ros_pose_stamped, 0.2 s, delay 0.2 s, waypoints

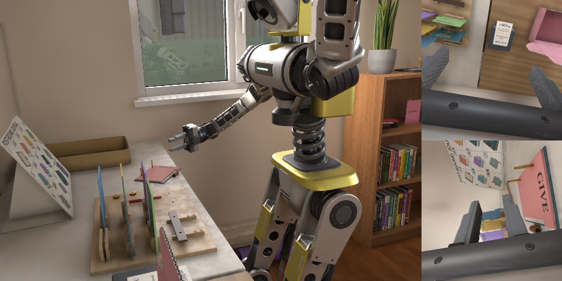R 302 -500 93, 91 40 -9, -5 -12 -99, 30. L 391 266 527, 0 0 -100, 0 100 0, 110. Base. Camera 494 909 504, -24 -93 -27, -97 26 -4
right_pose: {position: {x: 0.3025, y: -0.5003, z: 0.0930}, orientation: {x: -0.635, y: 0.377, z: -0.395, w: 0.547}}
right_gripper: {position: 0.0296}
left_pose: {position: {x: 0.3910, y: 0.2657, z: 0.5266}, orientation: {x: 0.000, y: -1.000, z: 0.000, w: 0.000}}
left_gripper: {position: 0.1100}
base: {forward: 0.0000, left: 0.0000, turn_left: 0.000}

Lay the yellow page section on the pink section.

right_pose: {position: {x: 0.3427, y: -0.4492, z: 0.1343}, orientation: {x: -0.569, y: 0.150, z: -0.529, w: 0.611}}
left_pose: {position: {x: 0.3912, y: 0.2653, z: 0.5267}, orientation: {x: 0.000, y: -1.000, z: 0.000, w: 0.000}}
